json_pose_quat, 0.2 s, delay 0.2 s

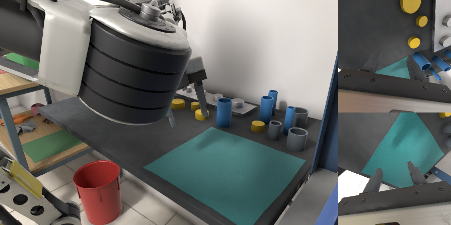R 456 -120 101, 21 -14 -97, 94 -23 24, 60. L 490 59 102, 21 -14 -97, 94 -23 24, 60. Base. Camera 240 -572 335, 32 85 -41, 93 -37 -4
{"right": {"position": [0.456, -0.120, 0.101], "rotation": [0.119, 0.783, 0.609, 0.042], "gripper": 0.060}, "left": {"position": [0.490, 0.059, 0.102], "rotation": [0.119, 0.782, 0.610, 0.041], "gripper": 0.060}, "base": [0.000, 0.000, 0.000]}

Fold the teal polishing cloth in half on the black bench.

{"right": {"position": [0.515, -0.159, 0.101], "rotation": [0.081, 0.706, 0.702, 0.047]}, "left": {"position": [0.475, 0.017, 0.102], "rotation": [0.081, 0.706, 0.702, 0.047]}}
